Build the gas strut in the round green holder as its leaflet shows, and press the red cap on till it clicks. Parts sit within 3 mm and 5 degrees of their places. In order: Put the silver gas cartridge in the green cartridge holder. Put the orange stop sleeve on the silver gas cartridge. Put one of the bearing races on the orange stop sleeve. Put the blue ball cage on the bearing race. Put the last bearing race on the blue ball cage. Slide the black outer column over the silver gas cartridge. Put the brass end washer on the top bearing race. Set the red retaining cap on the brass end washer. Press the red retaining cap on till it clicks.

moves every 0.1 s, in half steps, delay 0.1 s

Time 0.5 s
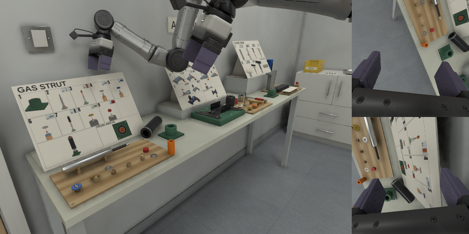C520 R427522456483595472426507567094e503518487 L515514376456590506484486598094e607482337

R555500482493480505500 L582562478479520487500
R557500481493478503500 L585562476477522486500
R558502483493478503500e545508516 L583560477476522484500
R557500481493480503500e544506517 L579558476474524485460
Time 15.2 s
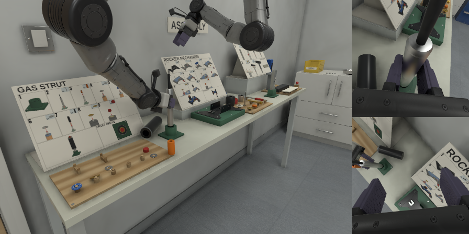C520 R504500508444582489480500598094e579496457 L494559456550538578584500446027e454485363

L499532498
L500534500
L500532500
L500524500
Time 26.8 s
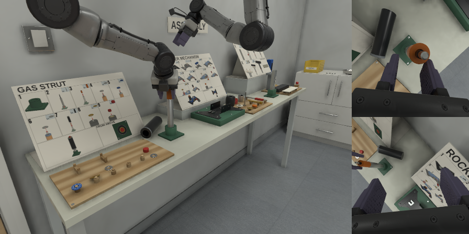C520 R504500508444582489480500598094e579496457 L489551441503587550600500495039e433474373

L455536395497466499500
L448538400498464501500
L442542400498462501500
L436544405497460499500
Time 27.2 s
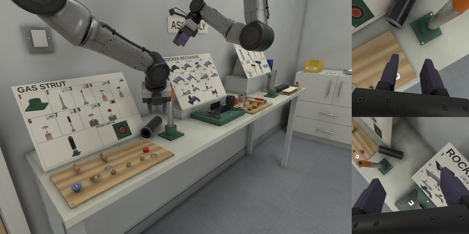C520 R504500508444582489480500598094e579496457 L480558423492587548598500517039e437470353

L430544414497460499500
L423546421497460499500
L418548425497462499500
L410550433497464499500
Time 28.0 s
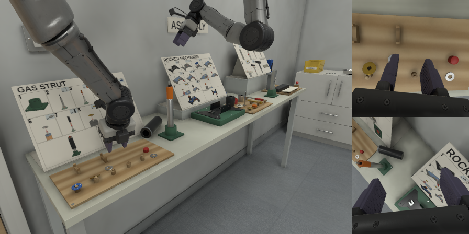C520 R504500508444582489480500598094e579496457 L446579395472589536578499563039e442467342

L468546485
L490526496498498501500
L497510499
hold
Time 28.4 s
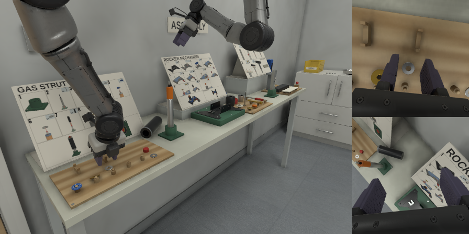C520 R504500508444582489480500598094e579496457 L442586393470589534575500566039e444470344

hold
hold
L501508502
L501518502
L503524501
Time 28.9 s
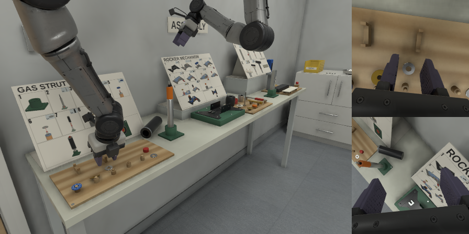C520 R504500508444582489480500598094e579496457 L442587393470589534576500566039e445472345

L503522501
L501516502
L498510501
hold
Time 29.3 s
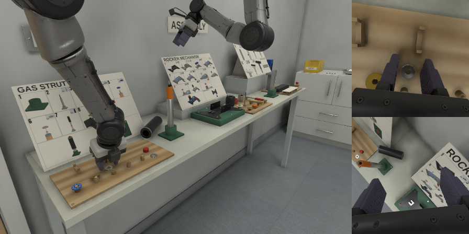C520 R504500508444582489480500598094e579496457 L442591393470589534576500566039e447474347

hold
hold
L500500500500500500481
hold
hold
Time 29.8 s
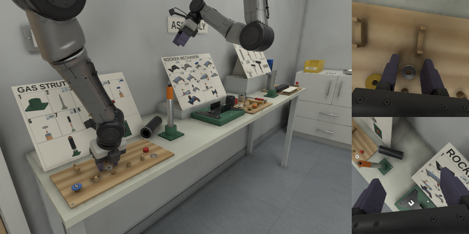C520 R504500508444582489480500598094e579496457 L442591393470589534576500566039e447474347

hold
hold
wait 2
L501500502500500500495
hold
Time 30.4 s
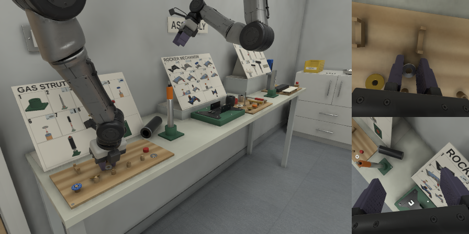C520 R504500508444582489480500598094e579496457 L442591393470589534576500566024e447474347

hold
hold
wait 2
L503482503
L510462509500504500500
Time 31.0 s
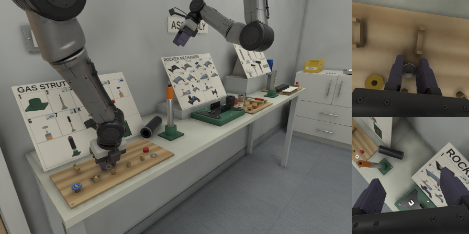C520 R504500508444582489480500598094e579496457 L443589394470589534576500565024e447474347

L523440525500512500500
L539428542500518500500
L553424556500522500500
L557426561500526500500
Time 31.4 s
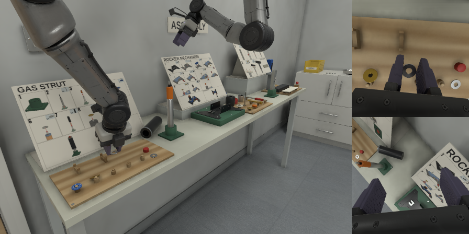C520 R504500508444582489480500598094e579496457 L451574403475589537584501555024e440467344

L561430564502530499500
L561430564502534499500e470484521
L561430566500534500500
L559432566500534500500
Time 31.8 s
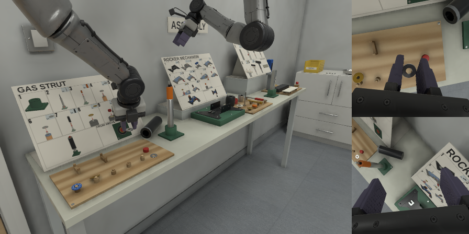C520 R504500508444582489480500598094e579496457 L462561414483589542593501537024e434463348

L562436568500536500500
L562436568500536500500
L563436569500534500500
L563436569499532498500
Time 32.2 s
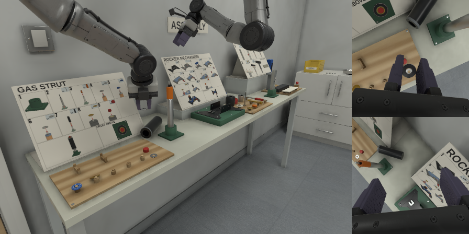C520 R504500508444582489480500598094e579496457 L474548428494589545599501513024e430464357

L563440569499532498500
L562442572500530500500
L558444574500526500500
L555450572500522500500
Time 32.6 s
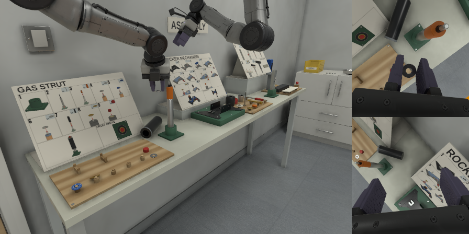C520 R504500508444582489480500598094e579496457 L487536442503589545600500492024e427467372

L542466561500516500500
L529482544500510500500
L514494523
L504498509
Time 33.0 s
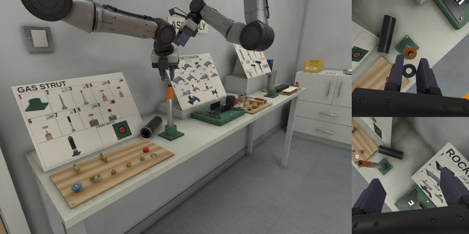C520 R504500508444582489480500598094e579496457 L494531452507589544599501483024e427469384

hold
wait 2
L503500512500502500500
L504500526501506502500
L506500530501506502500
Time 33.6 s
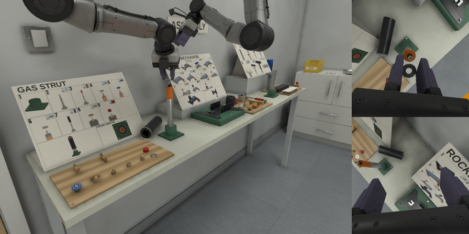C520 R504500508444582489480500598094e579496457 L494531454507589544598501483024e427470387

L505500522501506502500
L502504510
L499510503
L500516500
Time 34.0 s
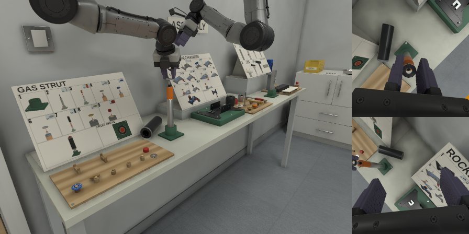C520 R504500508444582489480500598094e579496457 L494532458508589544598502479024e427470390

L502520499
L502518499
L500514500
hold
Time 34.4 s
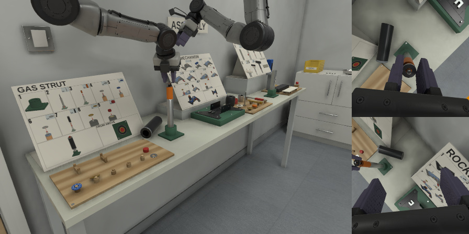C520 R504500508444582489480500598094e579496457 L495535458508589544598502479024e428471390

hold
hold
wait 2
L499500498503498497500
L499498498505498496500
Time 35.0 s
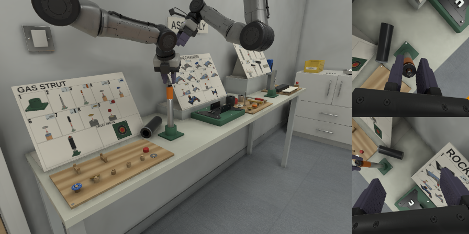C520 R504500508444582489480500598094e579496457 L495535458509589545598501480024e428471389

hold
L500498500502500499500
hold
hold
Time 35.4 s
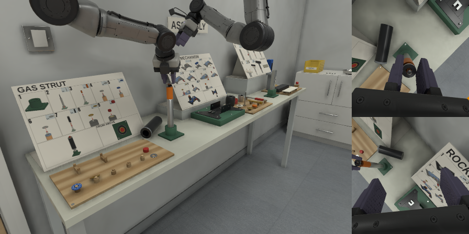C520 R504500508444582489480500598094e579496457 L495535458509588547598500480024e428471388

hold
L500506500
L500510500
L500516500
L500516500
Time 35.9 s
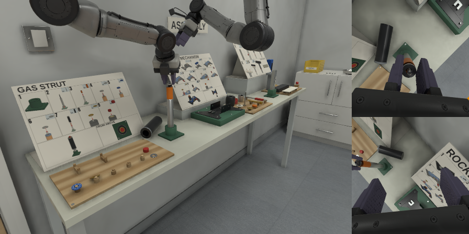C520 R504500508444582489480500598094e579496457 L494537458509588547598500480024e429472388

L500512500
hold
hold
L500500500500500500515
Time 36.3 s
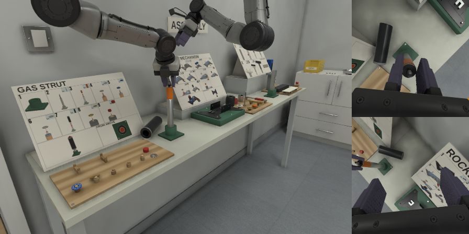C520 R504500508444582489480500598094e579496457 L494538458509588546598500480024e429472388

hold
hold
hold
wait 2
L499500498
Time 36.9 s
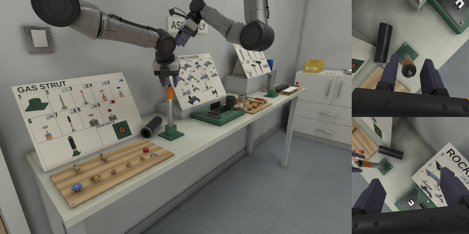C520 R504500508444582489480500598094e579496457 L494538458509588547598500480039e429472388

L491502482500496500500
L480504461500490500500
L463512435502480499500
L450520421503472501500
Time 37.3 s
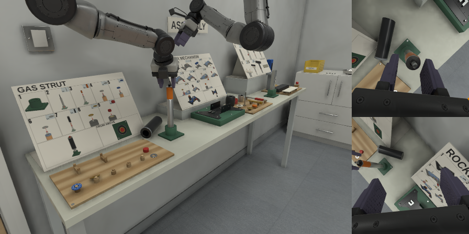C520 R504500508444582489480500598094e579496457 L490539451506588548599500487039e429471379

L444526415501466502500
L443526418501464502500
L442528422503464501500
L446528425503462501500
